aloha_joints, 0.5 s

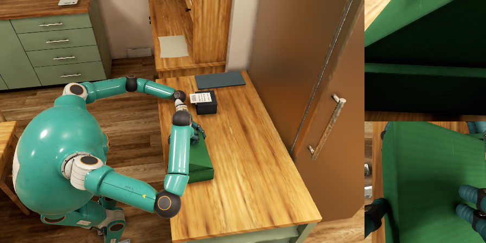R joints 91 69 -33 112 97 -96 74, 497 -161 975, 15 31 -94, 98 -19 9, 74, tips 0 -48 146, 12 44 147, -12 42 147. L joints 91 43 -58 79 131 -54 22, 543 -82 890, -17 -90 -41, -98 19 0, 126, tips 0 85 139, 12 -83 140, -12 -80 142. Torso joints 377. Base. Camera 227 -905 1898, 24 67 -71, 93 -36 -3
[1.584, 0.758, -1.005, 1.382, 2.281, -0.944, 0.383, 1.00, 0.000, 0.085, 0.139, 0.012, -0.083, 0.140, -0.012, -0.080, 0.142, 1.586, 1.202, -0.576, 1.955, 1.687, -1.669, 1.296, 0.59, 0.000, -0.048, 0.146, 0.012, 0.044, 0.147, -0.012, 0.042, 0.147, 0.377, 0.000, 0.000, 0.000]

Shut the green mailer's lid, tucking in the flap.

[1.584, 0.757, -1.006, 1.381, 2.281, -0.943, 0.383, 1.00, 0.000, 0.066, 0.147, 0.012, -0.073, 0.145, -0.012, -0.054, 0.150, 1.620, 1.168, -0.621, 1.906, 1.659, -1.712, 1.284, 0.48, 0.000, -0.042, 0.146, 0.012, 0.044, 0.147, -0.012, 0.044, 0.147, 0.377, 0.000, 0.000, 0.000]
